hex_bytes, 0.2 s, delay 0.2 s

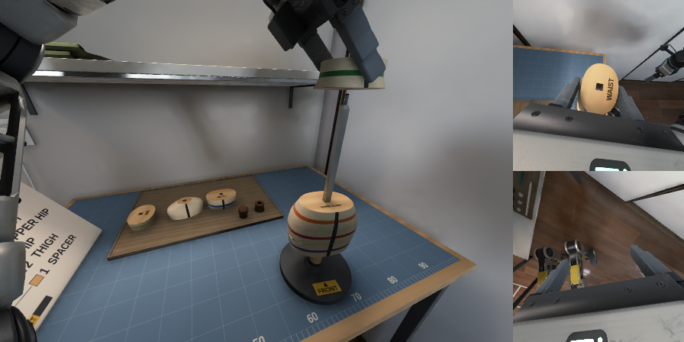R 414 246 -32, 0 100 0, 88 0 -47, 110. L 125 -28 263, 71 70 12, 17 0 -99, 65. Base. Head 28 24. Camera 1106, 0 41 91, 100 0 0

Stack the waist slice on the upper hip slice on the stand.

80080080080080080000078F8038768008008007F8800800800800800
